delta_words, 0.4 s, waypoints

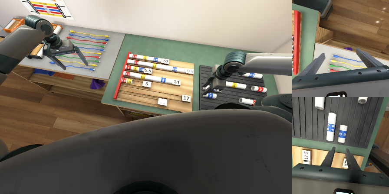R 370 641 313, 0 100 0, -17 0 -98, 42. L -446 586 454, 0 100 0, -98 0 -21, 128. Base. Head -12 68. Camera 1533, 0 93 38, 100 0 0

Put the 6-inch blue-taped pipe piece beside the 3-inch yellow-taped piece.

R right 63 down 14 near 12 cw 1 L left 1 B500500500 E501500
